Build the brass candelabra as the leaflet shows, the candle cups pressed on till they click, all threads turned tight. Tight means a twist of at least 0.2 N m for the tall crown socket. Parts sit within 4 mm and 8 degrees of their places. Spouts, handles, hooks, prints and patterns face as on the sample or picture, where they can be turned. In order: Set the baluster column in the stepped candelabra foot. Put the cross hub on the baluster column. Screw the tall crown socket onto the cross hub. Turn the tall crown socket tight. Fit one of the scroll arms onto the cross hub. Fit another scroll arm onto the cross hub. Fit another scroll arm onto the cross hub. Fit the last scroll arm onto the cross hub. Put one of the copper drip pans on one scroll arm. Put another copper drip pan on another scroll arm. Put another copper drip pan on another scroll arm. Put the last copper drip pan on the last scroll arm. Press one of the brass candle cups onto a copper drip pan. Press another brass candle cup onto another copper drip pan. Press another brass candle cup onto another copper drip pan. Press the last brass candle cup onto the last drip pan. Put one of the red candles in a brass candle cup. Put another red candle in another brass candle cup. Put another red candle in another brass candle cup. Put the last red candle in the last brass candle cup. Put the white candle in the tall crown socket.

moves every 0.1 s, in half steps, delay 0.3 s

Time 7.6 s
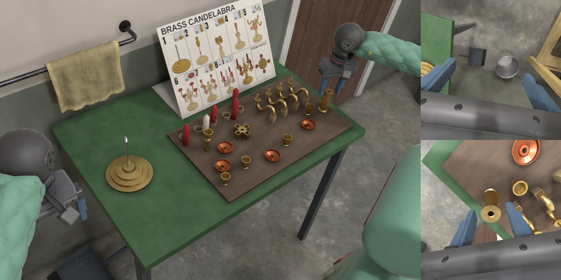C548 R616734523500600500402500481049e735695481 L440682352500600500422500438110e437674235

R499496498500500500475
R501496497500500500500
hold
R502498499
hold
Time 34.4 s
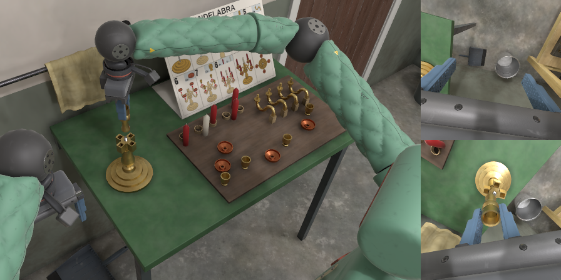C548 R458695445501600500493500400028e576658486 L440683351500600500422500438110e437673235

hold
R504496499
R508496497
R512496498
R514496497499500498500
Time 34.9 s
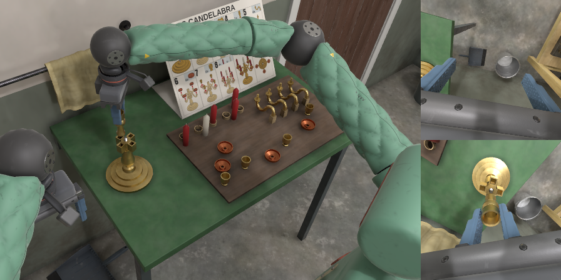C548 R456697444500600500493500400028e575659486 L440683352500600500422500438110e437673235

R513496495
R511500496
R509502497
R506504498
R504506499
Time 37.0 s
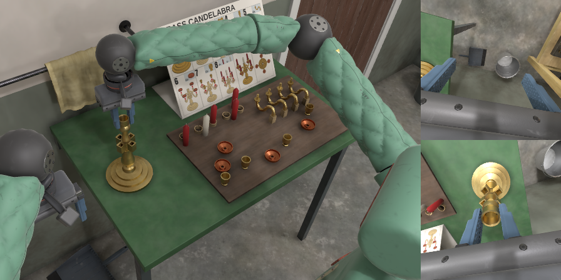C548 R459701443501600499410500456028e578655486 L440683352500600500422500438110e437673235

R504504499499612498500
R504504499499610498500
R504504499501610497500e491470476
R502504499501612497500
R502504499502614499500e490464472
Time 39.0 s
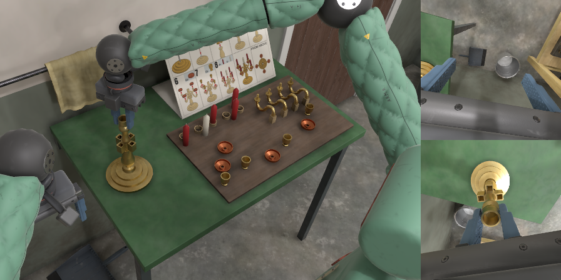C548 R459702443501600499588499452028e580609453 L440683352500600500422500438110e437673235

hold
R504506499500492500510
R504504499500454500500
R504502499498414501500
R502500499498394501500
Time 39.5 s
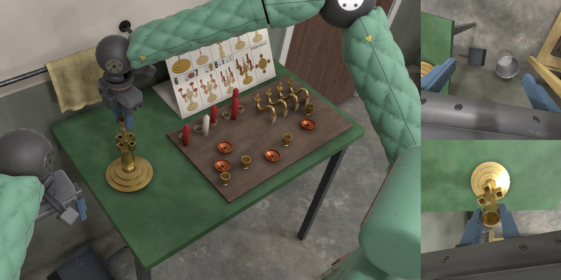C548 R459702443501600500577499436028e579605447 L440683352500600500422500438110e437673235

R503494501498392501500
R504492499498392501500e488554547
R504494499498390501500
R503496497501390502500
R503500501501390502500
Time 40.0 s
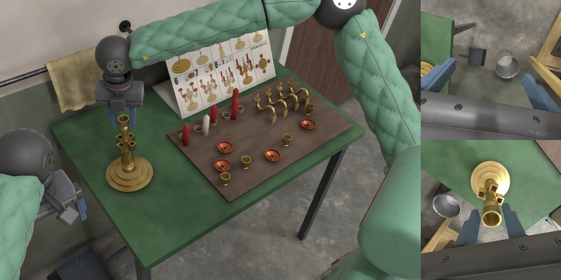C548 R459702443501600499599499512038e581614459 L440683352500600500422500438110e437673235

R503498501498392501500e485556535
R503498501498392501500
R504496499498390501500
R504498499498390501500e483554528
R504498499499392503500
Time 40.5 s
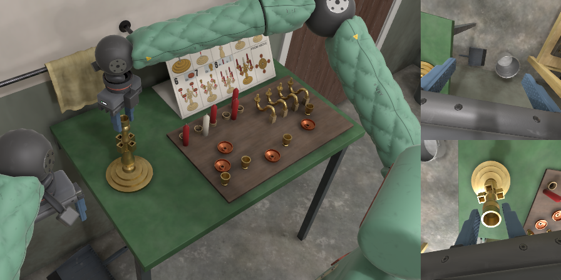C548 R459702443501600499542500591038e581627471 L440683352500600500422500438110e437673235

R504498499501392502500
R502498499500394500500e481550518
R502498499498392501500
R502498499498390501500e482546515
R504498500498390501500
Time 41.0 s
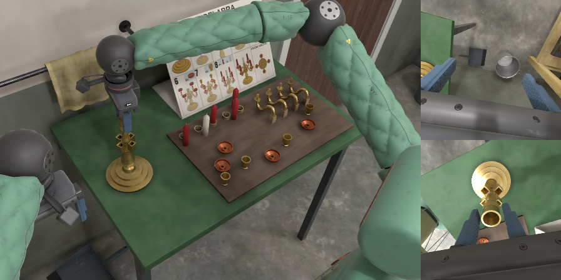C548 R459702443500600500453500588038e581639479 L440683352500600500422500438110e437673235

R504496499500392500500
R504498499501392502500e481540507
R502498499498390501500
R503496501498392501500
R504498500500390500500
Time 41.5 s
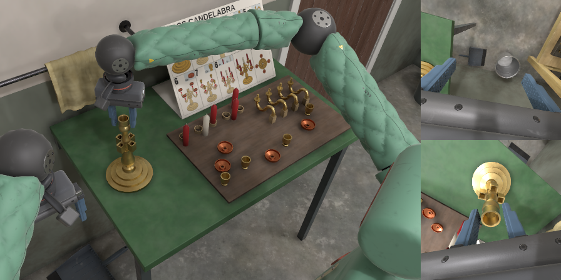C548 R459702443501600499400501497038e579649484 L440683352500600500422500438110e437673235

R504498499501390502500e482534502
R502498499498394501500
R502496499498406501486
R504498499500482500500
R504498499502564499500e492486490
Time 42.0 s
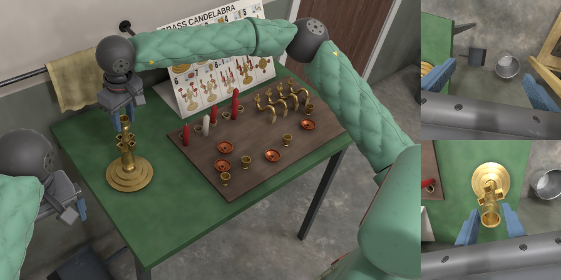C548 R459702443501600500441500419038e577658487 L440683352500600500422500438110e437673235

R504494499502604499500
R504496499500610500500
R503498501500612500500e497474486
R503498501502614499500
R503496501502610499500
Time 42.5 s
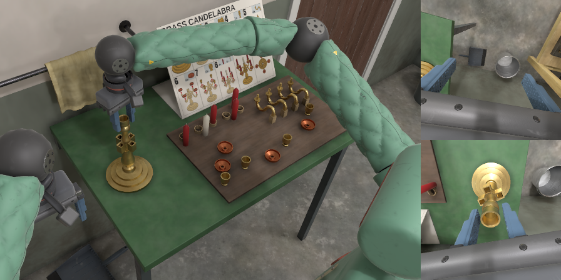C548 R459702443501600499429500429038e577657487 L440683351500600500422500438110e437673235

R503496501502614499500
R503496501502614499500e492468479
R503496501502614499500
R504496500502614499500e491464476
R504496500500612500500
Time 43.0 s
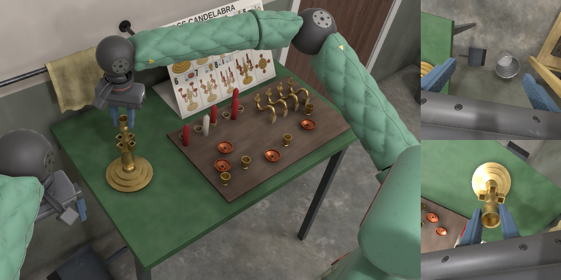C548 R459702443501600499403501526027e579649484 L440683352500600500422500438110e437673235

R504496499500612500500e490466472
R504496499501610497500
R504496499501610497500
R504496499502612499500e488462466
R504496499502612499500
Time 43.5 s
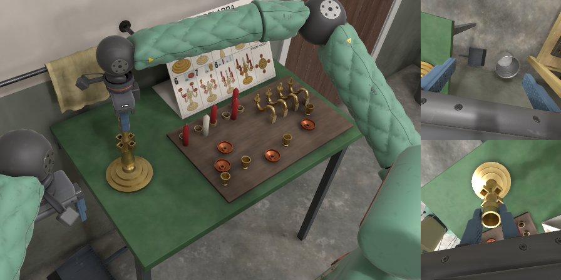C548 R458702443500600499465501594027e581638479 L440683352500600500422500438110e437673235

R504496499502610499500
R504496499502612499500e483460455
R504496499501614497500
R504496499501614497500
R504496499503610497500e478462446
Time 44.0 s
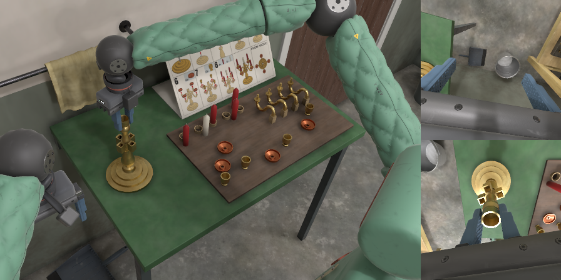C548 R459702443500600499570500571027e581626471 L440683352500600500422500438110e437673235

R504496499503612497500
R503496497501614497500
R503496497501612497500e475468437
R503496497501604497500
R501496497501566497500
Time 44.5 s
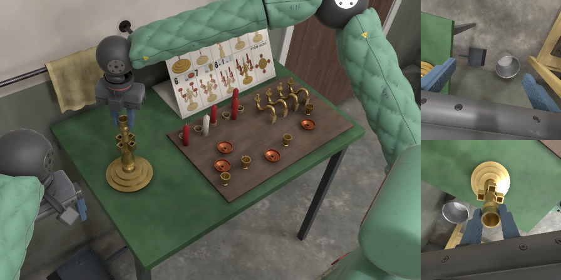C548 R459702443501600499597499474027e581613457 L440683352500600500422500438110e437673235

R502496499500524500500
R502496499500504500500
hold
hold
R501496497498452501510
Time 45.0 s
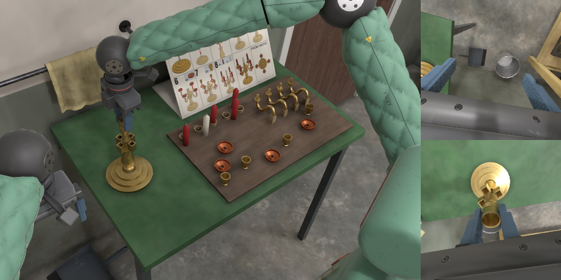C548 R459702443501600500564499424027e579605446 L440683351500600500422500438110e437673235

R501496497498406501500
R504496499498386501500
R503496497498384501500e490558559
R504498499498386501500
R502496499498386501500
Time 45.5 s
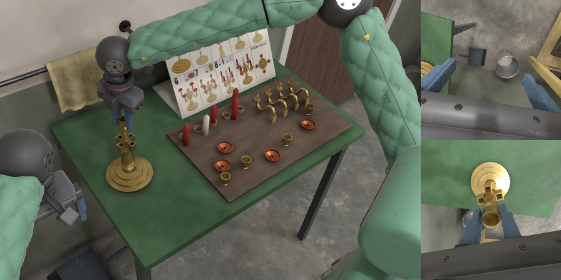C548 R459702443501600500590499457037e580608451 L440683352500600500422500438110e437673235

R503498501498388501500
R504498500498390501500e484556538
R504498500500390500500
R504496499500388500500
R502498499498386501500
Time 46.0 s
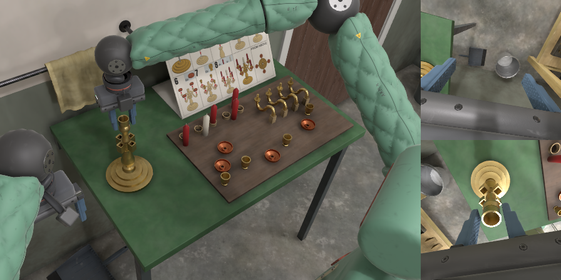C548 R459702443501600499582499557037e581622467 L440683352500600500422500438110e437673235

R502498499498388501500e483554528
R504498499498388501500
R504496499498390501500
R503498501498386501500e482552520
R503498501498386501500
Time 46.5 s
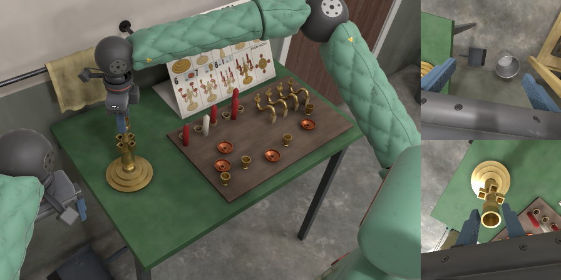C548 R459702443502600500501500600037e580634476 L440683352500600500422500438110e437673235

R504496499500386500500
R504498499498390501500e481544513
R502498499498390501500
R502496499498386501500
R504498499500388500500
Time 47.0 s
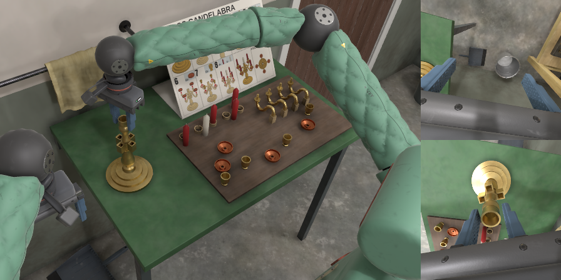C548 R459702443501600500414501551037e579645482 L440683352500600500422500438110e437673235

R502496499500390500500e485538506
R502498499498388501500
R504496499498386501500
R504498500498390501500e484534504
R504496500500402500487
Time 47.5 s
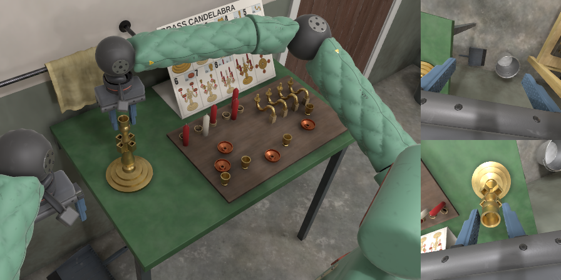C548 R459702443501600500412501453037e578655486 L440683352500600500422500438110e437673235

R503498501500482500500
R502498499500564500500
R502496499502604499500e493476486
R502496499502612499500
R502496499502614499500
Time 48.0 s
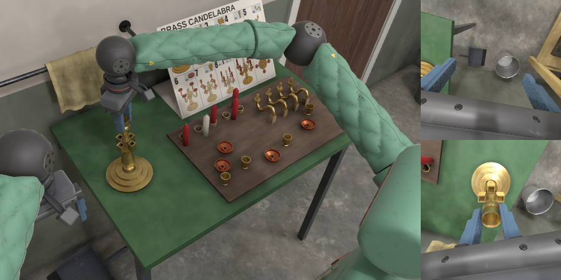C548 R459702443501600500469500405029e577661488 L440683352500600500422500438110e437673235

R504496499502612499500e494472483
R504496499502612499500
R502496499502610499500
R502496499502612499500e492470479
R504496499502614499500
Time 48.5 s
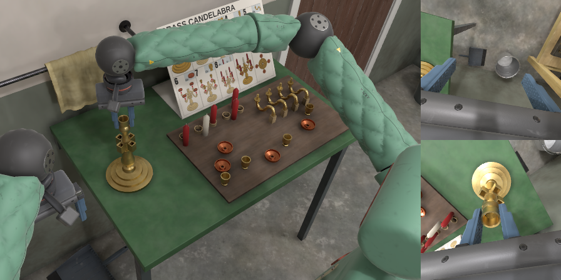C548 R459703443501600500401501486027e578653485 L440683352500600500422500438110e437673235

R502496499502614499500
R502496499502614499500e491466476
R502496499502612499500
R502496499502612499500
R502496499503614501500e491464469
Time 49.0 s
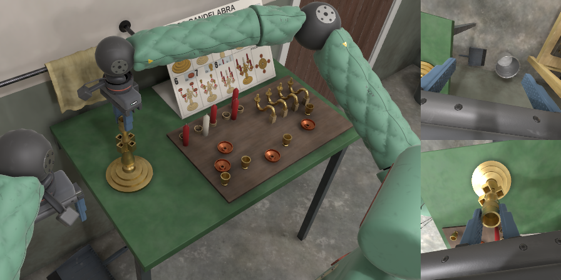C548 R459703443501600500438501579027e580643481 L440683352500600500422500438110e437673235

R502496499503612501500
R502496499502610499500
R502496499502612499500e485460461
R502496499504612499500
R502496499504610499500
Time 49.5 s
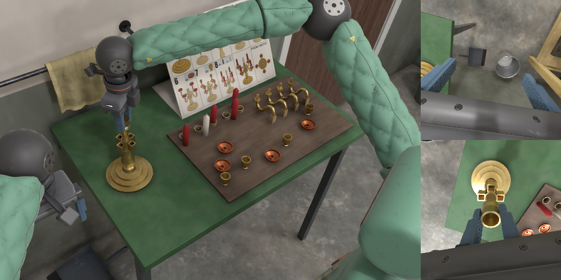C548 R459703443501600499537500593027e581632474 L440683352500600500422500438110e437673235

R504496499502610499500
R504496499502612499500e482460447
R504496499501612497500
R502496499501612497500
R502496499502614499500
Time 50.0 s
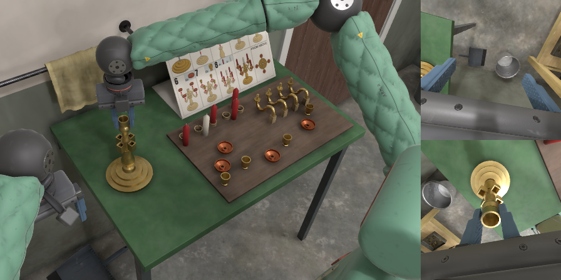C548 R459703443501600499597499525027e581619465 L440683352500600500422500438110e437673235

R502496499502604499500
R502496499502566499500
R502496499502524499500
hold
hold
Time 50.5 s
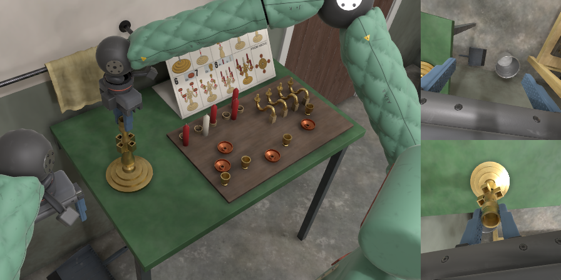C548 R459703443501600499571499430027e579607450 L440683352500600500422500438110e437673235

R504496499500500500500
hold
hold
hold
R504496499500500500500
hold
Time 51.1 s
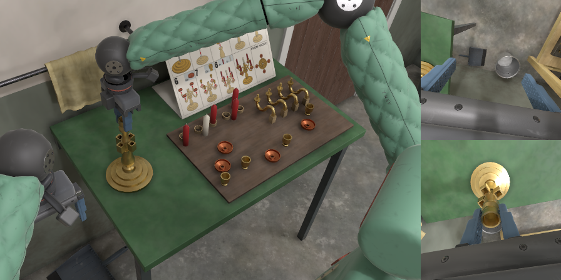C548 R459703443501600499563499422027e579606447 L440683352500600500422500438110e437673235

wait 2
R504496499500490500510
R504496499500452500500
R501496497498412501500
R501496497498392501500
R504496500498388501500
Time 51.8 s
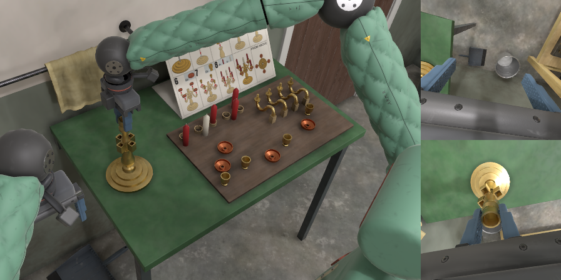C548 R459703443501600499563499422027e579606448 L440683352500600500422500438110e437673235

R504498499498388501500e489558551
R502498499498386501500
R502496499498388501500
R504496500498388501500
R504498500499388503500e485554535
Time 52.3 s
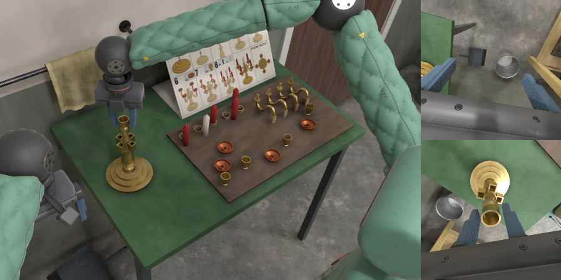C548 R459703443501600499600499506037e581617462 L440683352500600500422500438110e437673235

R504498499499386503500
R504496499500388500500
R502498499500388500500e481554524
R502498499498386501500
R503498501498388501500
